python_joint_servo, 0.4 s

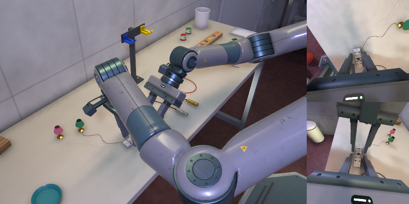R joints 59 -19 -68 63 -123 57 -13, 569 426 31, 9 71 -70, 99 -12 0, 40. L joints 53 63 -48 92 -96 95 -74, 577 471 25, -2 -18 -98, 99 -13 0, 42. Torso joints 643. Camera 154 894 654, 48 -61 -63, -78 -62 0
right.servo_j([1.030, -0.338, -1.182, 1.102, -2.140, 1.002, -0.226])
right.gripper.move(0.040)
left.servo_j([0.925, 1.096, -0.841, 1.607, -1.678, 1.665, -1.295])
left.gripper.move(0.042)
torso.move(0.643)

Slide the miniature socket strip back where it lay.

right.servo_j([1.066, -0.292, -1.155, 1.398, -2.205, 1.180, 0.005])
right.gripper.move(0.109)
left.servo_j([0.905, 1.097, -0.846, 1.606, -1.692, 1.640, -1.301])
left.gripper.move(0.002)
